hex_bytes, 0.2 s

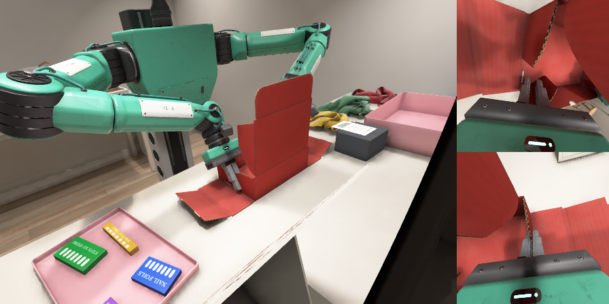R -6 380 526, 35 83 -43, -78 0 -63, 2. L 125 368 707, -33 91 -26, -71 -42 -57, 13. Base. Camera 1184, -4 46 89, 100 9 0

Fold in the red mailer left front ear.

800800800800800800FFF8A17146CF96F90685FE2C800800800
